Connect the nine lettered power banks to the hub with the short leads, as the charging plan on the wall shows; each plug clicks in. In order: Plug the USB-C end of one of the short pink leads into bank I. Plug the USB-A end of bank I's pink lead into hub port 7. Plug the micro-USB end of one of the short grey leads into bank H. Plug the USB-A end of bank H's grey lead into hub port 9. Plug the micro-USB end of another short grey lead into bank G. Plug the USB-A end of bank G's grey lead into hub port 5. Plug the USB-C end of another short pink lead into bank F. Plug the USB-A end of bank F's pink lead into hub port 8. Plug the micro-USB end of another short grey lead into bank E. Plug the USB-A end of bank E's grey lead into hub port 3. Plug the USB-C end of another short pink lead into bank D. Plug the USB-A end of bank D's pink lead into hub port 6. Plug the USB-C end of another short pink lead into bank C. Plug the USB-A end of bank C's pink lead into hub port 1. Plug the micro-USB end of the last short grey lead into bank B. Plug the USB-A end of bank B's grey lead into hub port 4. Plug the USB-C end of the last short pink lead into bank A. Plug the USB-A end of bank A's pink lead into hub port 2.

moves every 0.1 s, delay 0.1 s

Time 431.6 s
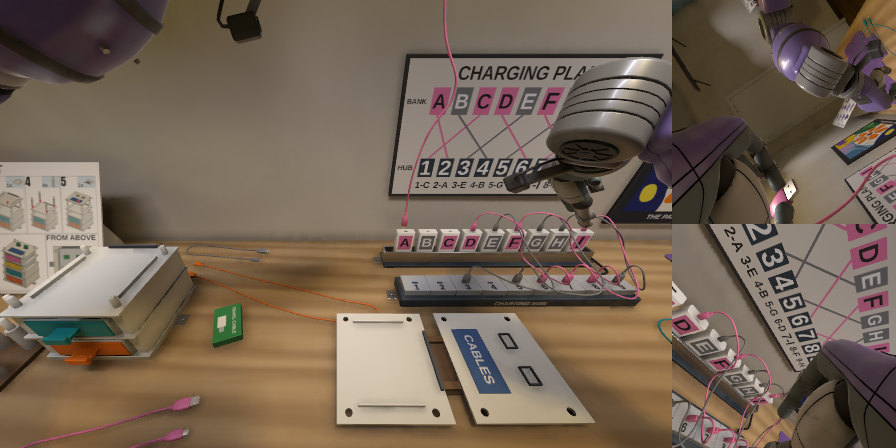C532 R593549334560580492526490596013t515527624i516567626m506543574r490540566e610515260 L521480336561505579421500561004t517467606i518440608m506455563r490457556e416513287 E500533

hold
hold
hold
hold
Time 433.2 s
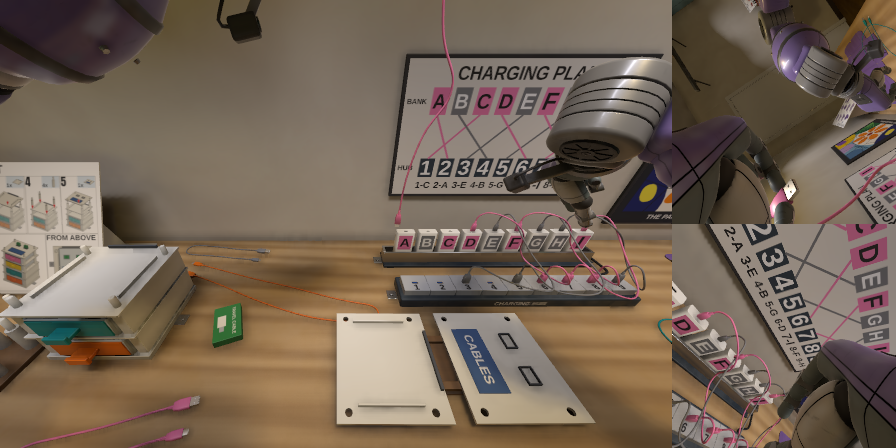C532 R593549334560580492526490596013t515527624i516567626m506543574r490540566e610515260 L521480336561505579421500561004t517467606i518440608m506455563r490457556e416513287 E500533

R477502497499499498500
R459503495499498497500
R447503493499498496500e473486529
R440504492499498495500e463484535
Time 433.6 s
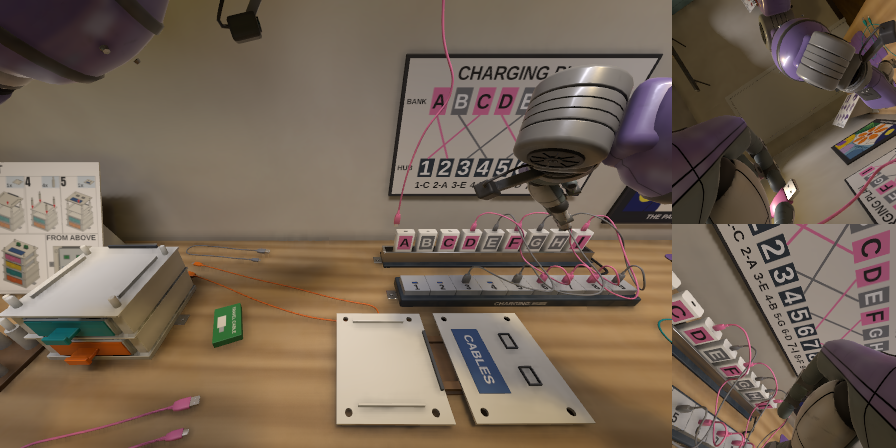C532 R581550332563578493524490597013t515527624i516567626m506543574r490540566e606514265 L521480336561505579421500561004t517467606i518440608m506455563r490457556e416513287 E500533

R438504491498498495500e458486536
R436505491498498495500e451481534
R438504491498498495500e443471527
R438504492498498495500e437470522
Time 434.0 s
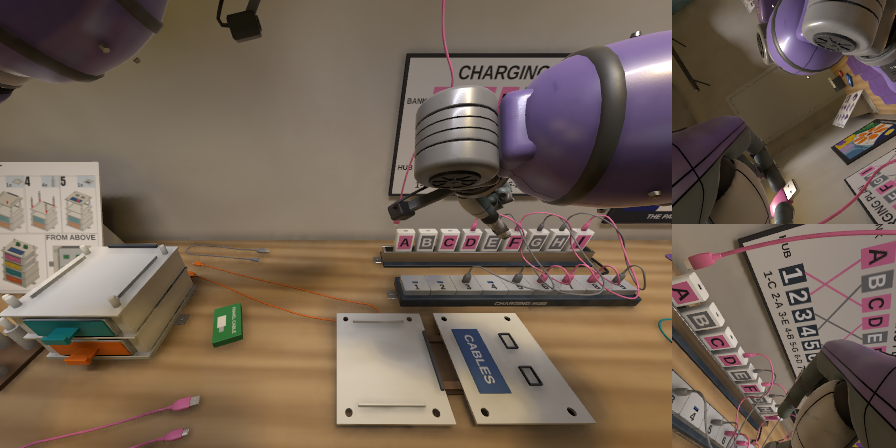C532 R556552328569572493520490597013t515527624i516567626m506543574r490540566e590507278 L521480336561505579421500561004t517467606i518440608m506455563r490457556e416513287 E500533

R438504492498498496500e434474517
R442503495498498496500e436479511
R447501500499498496500e441487508
R459499512e456498507
